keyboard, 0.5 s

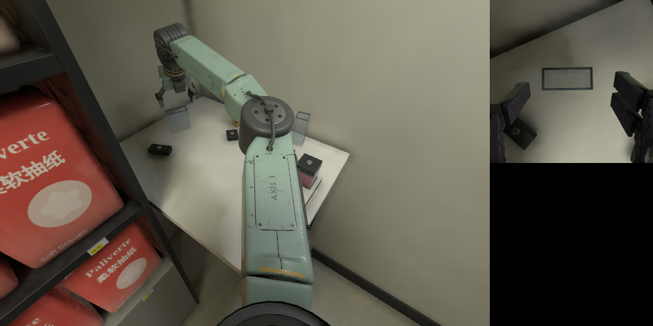R -240 393 716, -23 89 40, 87 1 49, 94. Base. Head 18 45. Camera 532, 0 70 71, 100 0 0

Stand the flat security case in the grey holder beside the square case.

> a11 f2 w8 q1
